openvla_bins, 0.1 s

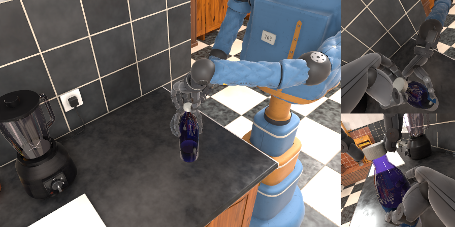R 68 67 1073, 15 96 -24, -99 13 -8, 65, tips 17 7 124, 27 87 124, 6 90 124, -16 86 121. L 61 -27 993, 5 77 64, 52 52 -68, 36, tips 17 -20 124, 26 -73 125, 6 -72 125, -14 -67 121. Camera 879, -5 -77 -64

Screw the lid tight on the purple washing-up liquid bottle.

128 128 128 128 128 128 134 128 128 128 128 128 128 128 128 128 128 128 128 129 128 128 126 105 109 104 128 127 128 128 128 128 128 128 128 128 128 128
